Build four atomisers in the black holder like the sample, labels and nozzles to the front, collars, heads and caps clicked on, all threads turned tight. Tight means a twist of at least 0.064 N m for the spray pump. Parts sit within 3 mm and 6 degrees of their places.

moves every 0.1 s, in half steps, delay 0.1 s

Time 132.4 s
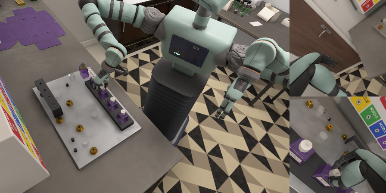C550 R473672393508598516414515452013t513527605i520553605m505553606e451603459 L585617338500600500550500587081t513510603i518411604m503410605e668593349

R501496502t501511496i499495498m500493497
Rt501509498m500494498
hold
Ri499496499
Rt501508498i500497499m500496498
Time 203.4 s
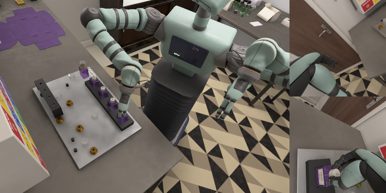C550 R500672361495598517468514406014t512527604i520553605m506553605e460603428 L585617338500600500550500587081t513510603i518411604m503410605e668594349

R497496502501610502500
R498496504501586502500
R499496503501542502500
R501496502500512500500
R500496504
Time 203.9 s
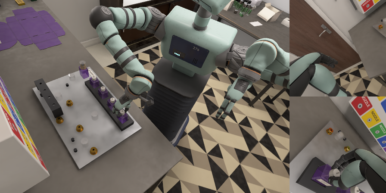C550 R499672360508598515410514458014t512527604i520553605m506553605e472594415 L585617338500600500550500587081t513510603i518411604m503410605e669593349

hold
Rt501507498i499497499m500497499
Rt499500500i500499500m500499500
R501498502500498500500t500499500i500501500m500501500
Rt500499500i500502500m500501500
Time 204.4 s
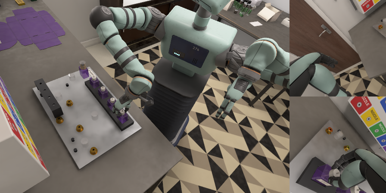C550 R499672361508598515410514458016t512525605i520553605m506554605e472594416 L585617338500600500550500587081t513510603i518411604m503410605e669593349

R499496503500474500500t500499500i500503500m500502500
R501496502500430500500t500498500i500503500m500503500
R504498502500400500500t500494500i500504500m500505500
R502498503499392498500t501495500m500503500
R502498503499392498500
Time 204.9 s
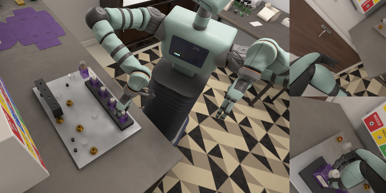C550 R500672360499598518446514417025t512521605i520558605m506559605e462602425 L585617338500600500550500587081t513510603i518411604m503410605e669593349

R502498503500390500500
R502498503500390500500
R502496503499390498500
R500496504499390498500
R500496504499392498500
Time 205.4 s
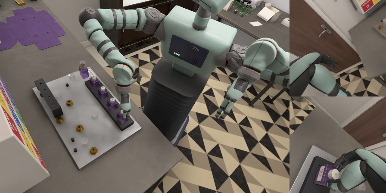C550 R500672361485598511534515407028t513519605i520559605m506559606e456608436 L585617338500600500550500587081t513510603i518411604m503410605e669593349

R500498504499392498500
R500498504499390498500
R500496504500390500500
R500496504500392500500
R500498504500390500500
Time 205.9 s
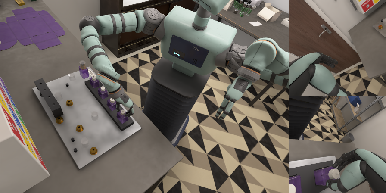C550 R500672361485598491599514491028t513519605i520559605m506559606e458619430 L585617338500600500550500587081t513510603i518411604m503410605e669593349

R500498504500390500500e536508439
R500496504500416500500
R499496503501460502500
hold
hold
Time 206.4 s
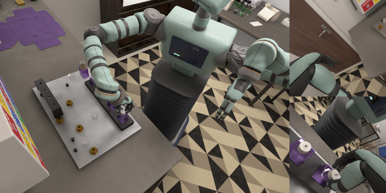C550 R500672361495599484581513556028t513519605i520559605m506559606e463619421 L585617338500600500550500587081t513510603i518411604m503410605e668593349

R500498504498500501500
R501498502
Rt500506500i500495500m500494500
hold
Rt500506500i500495500m500494500
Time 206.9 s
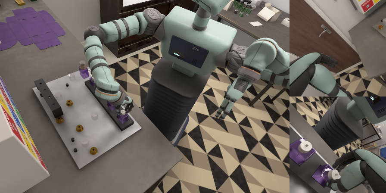C550 R500672361495598483581514557023t513521605i520557605m506556606e463620421 L585617338500600500550500587081t513510603i518411604m503410605e668594349

Rt500505500i500495500m500494500
Rt499500500i500495500m500499500
Rt500502499i499499500m499498499
Rt500508498i499498499m499496498
Rt501514496i499496498m499494497
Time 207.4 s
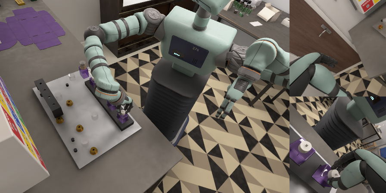C550 R500672361495598483581514556017t513523605i520553606m505553606e463620421 L585617338500600500550500587081t513510603i518411604m503410605e668593349

R501498502500524500500t501512497m500495498
R501498502500568500500m500495498
R504496502500598500500i499495499
R503496501500608500500e471482553
R502498499499610498500t501512497m500494498
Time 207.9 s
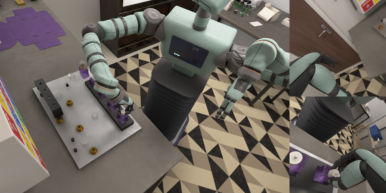C550 R500672361486598489599515507014t513525605i520552605m505552605e457618430 L585617338500600500550500587081t513510603i518411604m503410605e669593349

R501496497499610498500t501514496i499494498m500493498
R501496497500610500500i499493498
R500498500498610501500m500493497
R500498500497608499500
R499496498499610498500t502514496
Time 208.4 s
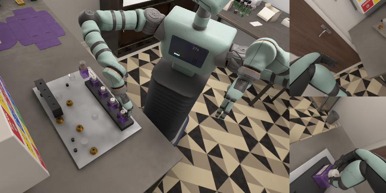C550 R500672361483598506556515418014t512526605i521552605m506552606e455608436 L585617338500600500550500587081t513510603i518411604m503410605e668593349

R497496499500610500500
R497496499500610500500
R497496499500610500500
R498496501498610501500e545462440
R498496504498610501500
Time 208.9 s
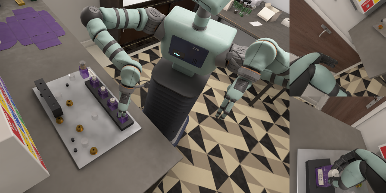C550 R500672361497598518459515410014t512526605i521552605m506552605e463599424 L585617338500600500550500587081t513510603i518411604m503410605e668593349

R498496504500612500500
R499496503501586502500
R499496503501542502500
hold
hold
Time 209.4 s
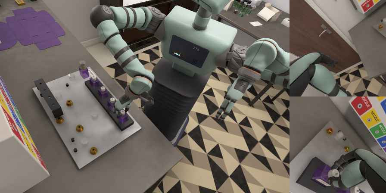C550 R499672360508599515410514458014t512526605i521552605m506552605e473593415 L585617338500600500550500587081t513510603i518411604m503410605e668593349

hold
hold
hold
R501498502t502507498i499497499m500496499
Rt499500500i500499500m500499500
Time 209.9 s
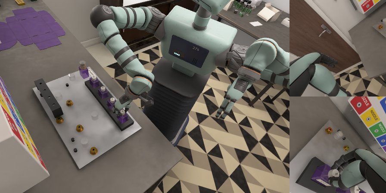C550 R499672361508598515410514458014t512525605i521552605m506552605e473593415 L585617338500600500550500587081t513510603i518411604m503410605e669593349

R499496503500498500500t500499500i500501500m500501500
R499496503500490500500t500499500i500502500m500502500
R501498502499452498500t500499500i500503500m500502500
R504498502499412498500t500498500i500503500m500503500
R502496503500394500500t500495500i500506500m500506500
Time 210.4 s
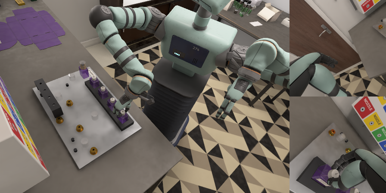C550 R500672360504598517424514437019t512523605i521555606m506555606e467597420 L585617338500600500550500587081t513510603i518411604m503410605e669593349

R502496503500390500500
R502498503500390500500t501498500i499503500m500503500
R502498503499390498500
R502498503499390498500
R502498503499390498500
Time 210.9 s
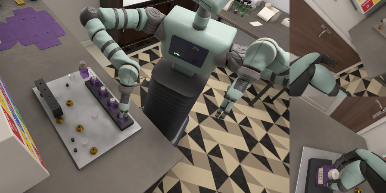C550 R500672361487598513514515402028t513519605i520560606m506560606e456606435 L585617338500600500550500587081t513510603i518411604m503410605e669593349

R500496504499390498500
R500496504499392498500
R500498504500392500500
R500498504498390501500
R500496504499390498500
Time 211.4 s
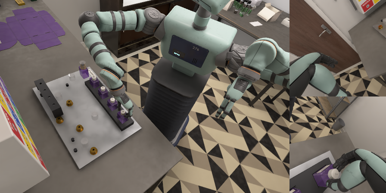C550 R500672361482598498587515452028t513519605i520559606m506560606e455613435 L585617338500600500550500587081t513510603i518411604m503410605e669593349

R500496504499390498500
R500498504500390500500e534512440
R500498504501398502500
R500496504501436502500
hold
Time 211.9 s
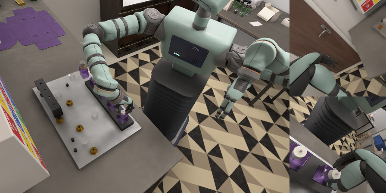C550 R500672361495599484584513553028t513519605i520559606m506560606e463619422 L585617338500600500550500587081t513510603i518411604m503410605e668593349

R499498503
hold
Rt500505500i500496500m499496500
Rt500507500i500494500m499493500
Rt500507500i500494500
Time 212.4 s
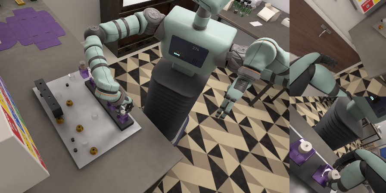C550 R500672361495599484581514556024t513521605i520558606m505558606e463619421 L585617338500600500550500587081t513510603i518411604m503410605e669593349

Rt500506499i500494499m500493499
Rt500501499i500494499m500498499
Rt500506498i500498499m500497498
Rt500512497i499497499m500495498
Rt501515496i499496499m500494498
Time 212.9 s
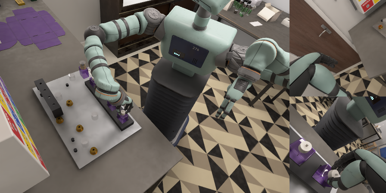C550 R500672361494599484581514556016t513524605i520552605m505553605e463619421 L585617338500600500550500587081t513510603i518411604m503410605e669593349

R499496503498506501500i499494498
R501496502498546501500
R503498501500588500500i499493498m500493497
R503496501499606498500t501513496e470486551
R500496500499610498500t502514496
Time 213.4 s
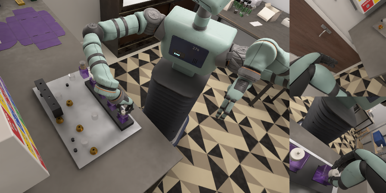C550 R500672361487598488598515517014t513526605i520553605m505553605e458617429 L585617338500600500550500587081t513510603i518411604m503410605e669593349

R500496500500610500500
R502496499498610501500
R501496497497610499500
R501496497497610499500
R500496500499610498500
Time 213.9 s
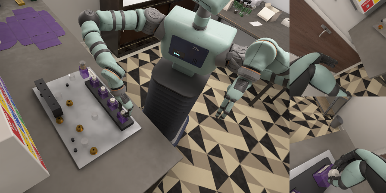C550 R500672361482598505564515424014t513526605i520553605m506553605e455607436 L585617338500600500550500587081t513510603i518411604m503410605e669593349

R500496500499610498500
R497496499500610500500
R497496499500610500500
R497496499498610501500e544466438
R498496501499610503500
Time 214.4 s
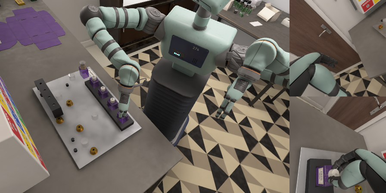C550 R500672361495598517468515406014t513526605i520553605m506553605e462599426 L585617338500600500550500587081t513510603i518411604m503410605e668593349

R498496504501610502500
R498496504500604500500
R499496503500566500500
R499494503501524502500
hold
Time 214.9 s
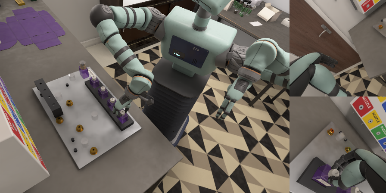C550 R499672360508598515410514458014t513526605i520553605m506553605e473592415 L585617338500600500550500587081t513510603i518411604m503410605e668593349

R500496504
hold
hold
hold
Rt501507498i499496499m500496499
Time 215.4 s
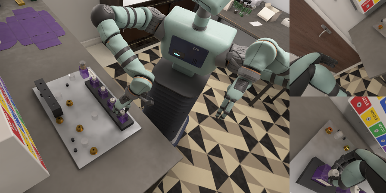C550 R499672361508598516410514458014t513526605i520553605m506553605e473592415 L585617338500600500550500587081t513510603i518411604m503410605e668593349

Rt499500500i500499500m500499500
R499498503499498498500t500499500i500501500m500501500
R499498503499490498500t500499500i500502500m500502500
R501496502500456500500t500499500i500503500m500502500
R503496501500420500500t500498500i500503500m500503500
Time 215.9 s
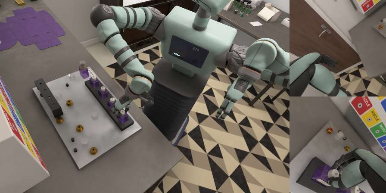C550 R500672361507598516414514452018t513524605i520555606m506555606e471594417 L585617338500600500550500587081t513510603i518411604m503410605e668593349

R502498503500402500500t500494500i500505500m500505500
R502498503500398500500t500495500i500503500m500504500
R502498503500400500500t500497500m500502500
R502498503499400498500m500500499e465526551
R502498503499400498500
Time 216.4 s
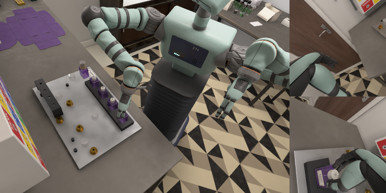C550 R500672361491598516485515402028t513519605i520559606m506559606e459603431 L585617338500600500550500587081t513510603i518411604m503410605e669593349

R502496503499400498500
R500498504499400498500
R500498504500398500500
R502498503500398500500
R502498503500400500500
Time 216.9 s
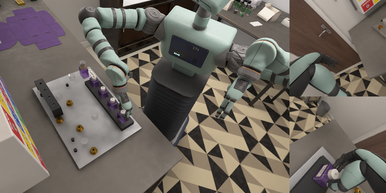C550 R500672361482598503571515431028t512519605i520559606m506559605e455610436 L585617338500600500550500587081t513510603i518411604m503410605e668593349

R500498504500400500500
R501496506500398500500
R501496506500398500500
R500498504500400500500
R498498504500400500500
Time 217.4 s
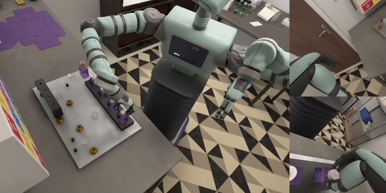C550 R500672361488598487597514518028t512519605i520559606m506559605e460618426 L585617338500600500550500587081t513510603i518411604m503410605e669593349

R498498504500406500500
R499498503501442502500
hold
hold
hold
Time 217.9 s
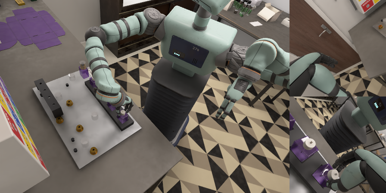C550 R500672361497598483574514566028t512519605i520559606m506559605e464619420 L585617338500600500550500587081t513510603i518411604m503410605e669593349

R499496503500500500500
Rt500505500i500496500m500497500
Rt500507500i500494500m500495500
Rt500507500i500494500
Rt500506499i500494499m500495500
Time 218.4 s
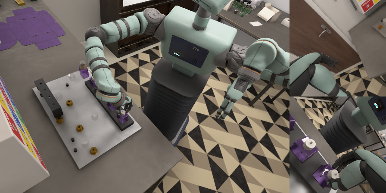C550 R500672361497599483574514566019t513523605i520555606m506556605e464619420 L585617338500600500550500587081t513510603i518411604m503410605e669593349

Rt500502499i500494499m500495500
Rt500502499i499499500m500499500
Rt501510498i499497499m499498499
Rt502518495i498494498m499495497
R501498502500508500500t502522492i498490496m499492496
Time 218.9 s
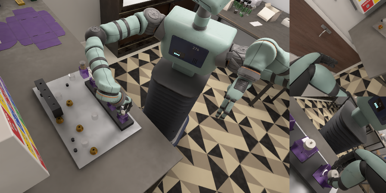C550 R500672361497599483574514566015t512525605i520553606m505553605e464619420 L585617338500600500550500587081t513510603i518411604m503410605e669593349

R502498503498546501500t502520493e485494518
R504498502498586501500i498489496m500491496
R503496501500606500500
R500496500500610500500
R502498499499610498500
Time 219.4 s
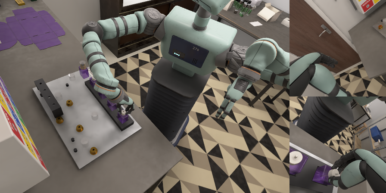C550 R500672361486598489599515508013t512527605i520552605m505553605e458616430 L585617338500600500550500587081t513510603i518411604m503410605e669593349

R502498499497610499500e483464538
R501496497498610501500
R499496498500610500500
R500496500499608498500
R500496500497608499500
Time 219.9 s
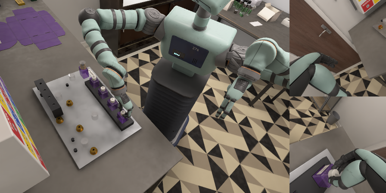C550 R500672361483598506557515419013t512527605i520552605m505553605e456605436 L585617338500600500550500587081t513510603i518411604m503410605e668594349

R499496498498610501500
R497496499500610500500
R497496499500610500500
R498496501500612500500
R497496502501612502500
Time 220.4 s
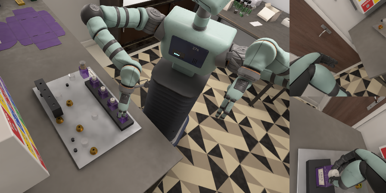C550 R500672361497598517460515409013t510527604i520552605m505554605e464598424 L585617338500600500550500587081t513510603i518411604m503410605e668594349

R497496502501604502500
R498496504499564503500t507519493i499493498
R499496505499522503500
R499498505500504500500
hold
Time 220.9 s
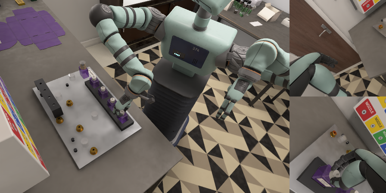C550 R500672360506599516416514448012t508527604i521550605m505554605e472593417 L585617338500600500550500587081t513510603i518411604m503410605e668593349

Rt507514496i498494498m499491497
Rt502505499i499498499m500497499
Rt500499500i500501500m500501500
R499496503500498500500t500499500i500501500
Rt500499500i500502500m500502500
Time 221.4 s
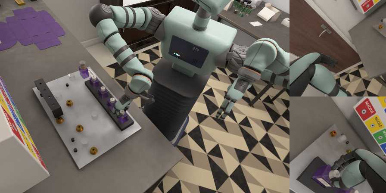C550 R500672360506598516416514448014t507526604i521551605m505555605e472593417 L585617338500600500550500587081t513510603i518411604m503410605e668594349

Rt501498500i500502500m500502500
R499494503t501494500i500507500m500506500
R499474503t503488500i500513500m500511500
R497454502500502500500t504490500m500509500
R485458498i499507500m500504500
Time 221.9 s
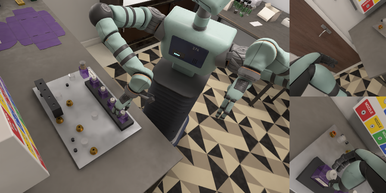C550 R499669360506598516416514447033t509517605i521561605m505564605e472590418 L585617338500600500550500587081t513510603i518411604m503410605e668594349

R464476491498496501500
R431496483494484501500t501499500
R403512474489474502500
R389524471485462502500
R384530470483454503500e450554560
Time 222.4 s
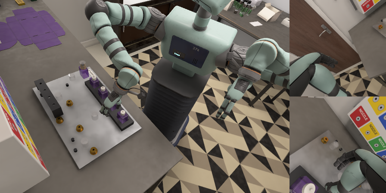C550 R482667355503599512424510435040t512513604i520565605m505566605e461597429 L585617338500600500550500587081t513510603i518411604m503410605e668594349

R385532471483456503500
R393532473485464502500
R415530479489478502500
R441520484493490500500
R472510491496496500500
